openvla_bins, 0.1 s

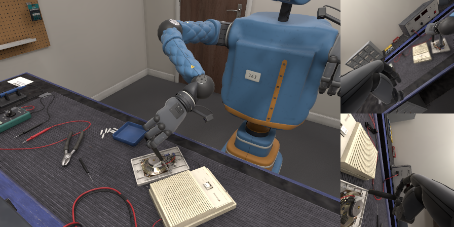R -65 74 645, -75 56 35, -21 30 -93, 0, tips 17 38 107, 25 60 109, 6 45 63, -14 43 56. L 403 -71 592, 0 83 55, 55 -46 70, 22, tips 17 -27 124, 25 -66 125, 6 -66 125, -14 -67 121. Camera 548, 0 -83 -55

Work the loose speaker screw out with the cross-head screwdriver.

128 129 128 128 128 128 0 128 128 128 128 128 128 128 128 128 128 128 128 128 128 128 128 128 128 59 128 128 128 128 128 128 128 128 128 128 128 128
